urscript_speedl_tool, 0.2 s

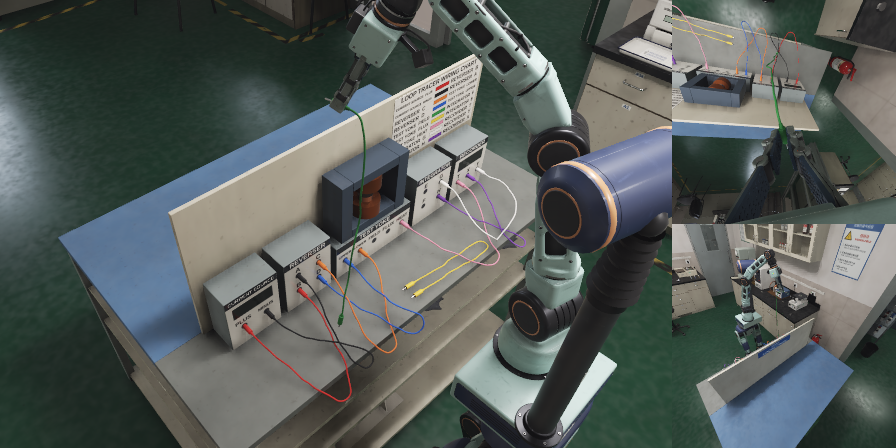R 12 552 880, -40 90 16, -38 0 -92, 11. Base. Camera 2096, 0 70 71, 100 0 0

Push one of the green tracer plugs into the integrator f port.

speedl(in_tool([0.000, 0.000, 0.000, 0.00, 0.00, 0.00]), a=5)
rq_move(255)
set_base([-0.007, -0.174, 0.01])
